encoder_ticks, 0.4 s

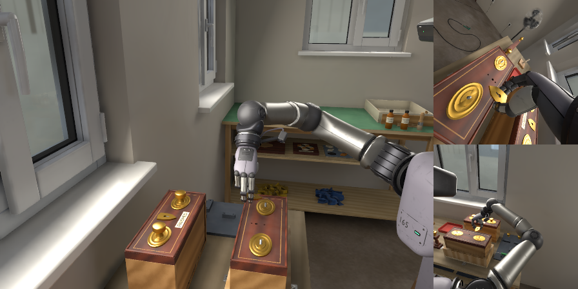R joints 118 55 79 96 -56 -68 -28, 491 -111 219, 0 -2 -100, 37 93 -2, 24, tips 13 20 104, 20 56 106, 5 57 105, -8 36 47. Torso joints 680. Base. Camera 676 578 603, -14 -93 -34, -99 15 0
3396,2669,2947,3144,1408,1270,1727,24,13,20,104,20,56,106,5,57,105,-8,36,47,680,0,0,2048

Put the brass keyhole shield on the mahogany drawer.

3386,2602,2925,3177,1389,1352,1797,9,13,31,102,19,50,104,5,52,104,-8,35,47,680,0,0,2048
